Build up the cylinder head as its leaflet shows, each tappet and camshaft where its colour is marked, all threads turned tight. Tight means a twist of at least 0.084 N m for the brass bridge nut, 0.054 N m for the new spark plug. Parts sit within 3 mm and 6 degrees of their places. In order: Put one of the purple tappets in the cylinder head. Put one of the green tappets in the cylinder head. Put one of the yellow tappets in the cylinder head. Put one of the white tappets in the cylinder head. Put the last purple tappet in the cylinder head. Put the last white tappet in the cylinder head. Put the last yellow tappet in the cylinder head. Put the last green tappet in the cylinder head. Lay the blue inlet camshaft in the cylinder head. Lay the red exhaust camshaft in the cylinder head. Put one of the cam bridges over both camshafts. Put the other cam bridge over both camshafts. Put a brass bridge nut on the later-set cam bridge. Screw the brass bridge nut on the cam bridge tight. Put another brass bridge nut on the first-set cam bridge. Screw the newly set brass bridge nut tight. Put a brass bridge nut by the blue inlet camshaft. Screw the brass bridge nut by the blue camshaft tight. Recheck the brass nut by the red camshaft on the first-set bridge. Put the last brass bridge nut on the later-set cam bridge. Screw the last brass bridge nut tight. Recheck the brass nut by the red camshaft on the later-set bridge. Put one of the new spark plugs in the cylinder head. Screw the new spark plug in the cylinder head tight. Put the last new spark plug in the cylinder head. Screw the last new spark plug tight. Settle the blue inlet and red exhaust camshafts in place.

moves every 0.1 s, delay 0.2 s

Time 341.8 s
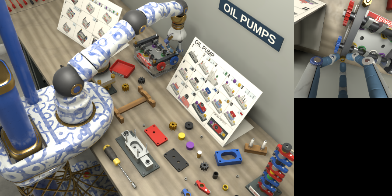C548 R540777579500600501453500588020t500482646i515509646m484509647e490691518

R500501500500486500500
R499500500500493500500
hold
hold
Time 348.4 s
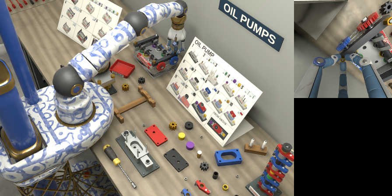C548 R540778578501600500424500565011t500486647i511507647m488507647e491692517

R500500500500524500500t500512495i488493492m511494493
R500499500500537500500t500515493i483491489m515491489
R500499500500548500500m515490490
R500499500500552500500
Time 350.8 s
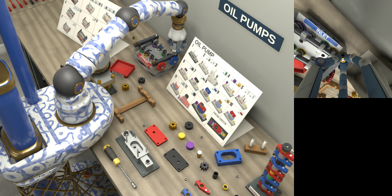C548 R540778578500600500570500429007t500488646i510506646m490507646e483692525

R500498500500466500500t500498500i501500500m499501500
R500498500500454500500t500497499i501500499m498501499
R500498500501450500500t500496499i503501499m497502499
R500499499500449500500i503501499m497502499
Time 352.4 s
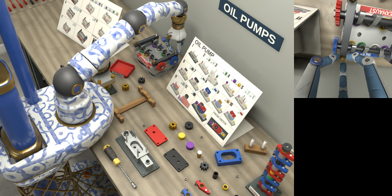C548 R540777579500600500470500596020t500481647i516509646m484510646e490691518

R500501499500481500500
R499500499500490500500
hold
R500500500500499500500
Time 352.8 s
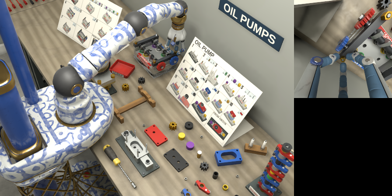C548 R540778578500600500429500571020t500481647i516509646m484510646e491692517

hold
hold
R500499500t500505500i496498501m503497501
R500499501500499500500
R500499501500498500500t500506500i496498500m504497500
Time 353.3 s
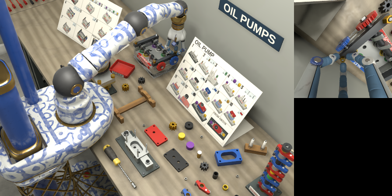C548 R540778578500600500426500568020t500482647i516509646m484510646e491692517

Rt500506500i495497500m505497500
Rt500500499i495497499m505497499
R500500500500503500500i495497500m505497500
R500500500500513500500t500506497i495497497m504498497
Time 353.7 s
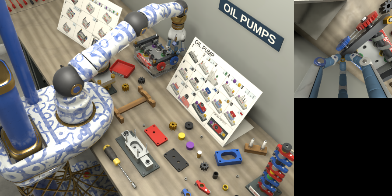C548 R540778579500600500425500566010t500487648i512507647m488506647e491692517

R500500499500524500500t500512496i490494494m510495494
R500500499500537500500t500516493i484491489m515491490
R500500500500547500500t500516492i483491488m516490489
R500500500500551500500t500514493m516489489
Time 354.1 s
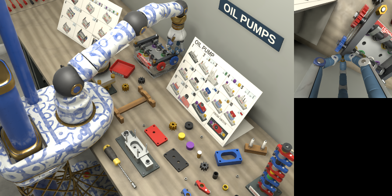C548 R540778579500600500446500584008t500488647i510506647m490506647e491692518

R500499500500552500500
R500499500500552500500
R500499500500553499500
R500499500500553499500
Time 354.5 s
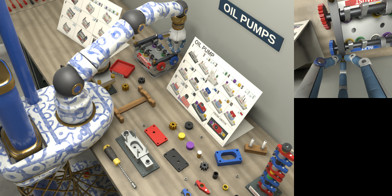C548 R540778578500600500521500598007t500488647i510506646m490506646e489692519

R500499500500552500500
R500499500500552500500
R500499500500552500500
R500499500500552500500
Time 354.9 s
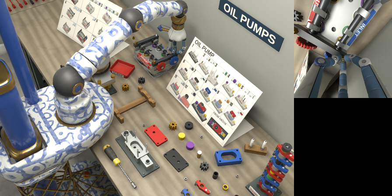C548 R540778579500600500585500552007t500488647i510506646m490506646e486691522

R500499500500552500500
R500499500500552500500
R500499500500551500500
R500499500500540500500
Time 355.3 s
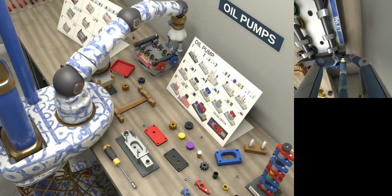C548 R540778578500600500597500475007t500488647i510506646m490506647e484692524

R499499500500526499500
R499499500500514499500
R500499500
hold
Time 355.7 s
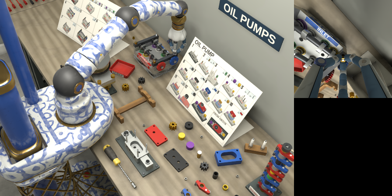C548 R540778578501600500571500430007t500489647i510506646m490506647e483692525

hold
R500499500500499500500t500507497i492494495m508494495
R500499500500497500500t500499500i499500500m501500500
R500499500500490500500i501500500m499500500
R500499500500481500500t500498500i501501500m499501500
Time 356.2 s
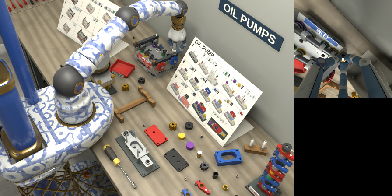C548 R540778578500600500570500429007t500488647i510506647m490507647e482692525

R500499500500467500500t500498499i502501499m499501499
R499498500500454500500t500497499i502501499m498501499
R499498499500449500500t500495499i505502499m496502499
R500499499500449500500t500496500
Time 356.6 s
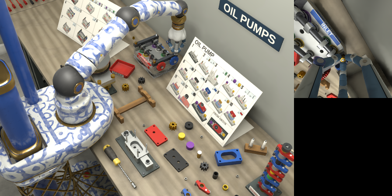C548 R540778579500600500588500453012t500486647i512508647m487508647e483691524

R500500500500449500500i503501500m498501500
R500500500500449500500
R500500500500449500500
R500500500500449501500
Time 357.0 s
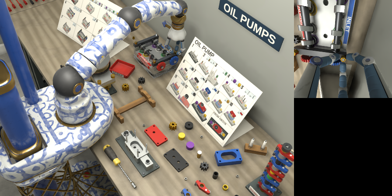C548 R540777579501600500596499530021t500481646i516510646m484509646e485690522

R500500500500449501500
R500499500500449500500
R500499500500449500500
R500500500500449500500
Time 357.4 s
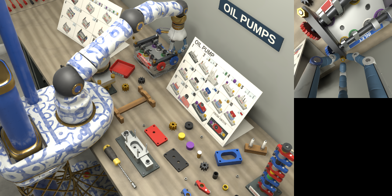C548 R540778579500600500546500589021t500481646i516510646m484509646e488691520

R500500500500449500500
R499500499500451500500
R499501500500459500500
R500502500500470500500
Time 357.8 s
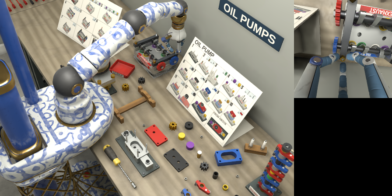C548 R540777579500600500470500595021t500481646i516510646m484509646e490692518

R500501500500481500500
R500500500500490500500
R500500500500496500500
hold
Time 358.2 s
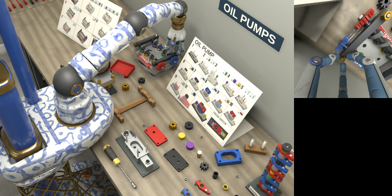C548 R540778579500600500429500571021t500481646i516510646m484509646e491692517

hold
R500499500500499500500t500502500i499499500m502499500
Rt500504500i497498500m504498500
Rt500504500
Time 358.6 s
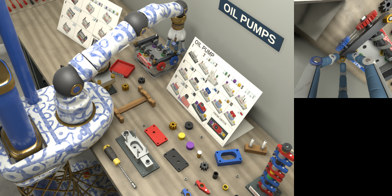C548 R540778579500600500426500568021t500481646i516510646m484509646e491692517

R500500499500499500500t500504500i497498500m504498500
R500499499500500500500t500504500i497498500m504497500
R500499500500504500500t500504500i497498500m504497500
R500500500500513500500t500499500i497498500m500499500
